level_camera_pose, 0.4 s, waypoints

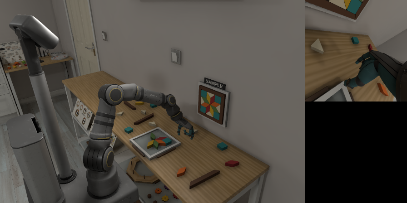R 138 700 994, -6 99 10, 88 10 -47, 39, tips 13 4 105, 13 75 105, 5 37 62. Base. Camera 764, -2 44 90, 100 5 0
R534675498494599510588510453039t500500500i500500500m500500500 B500500500

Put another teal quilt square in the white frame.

R561675494496599514600503506039m500500499
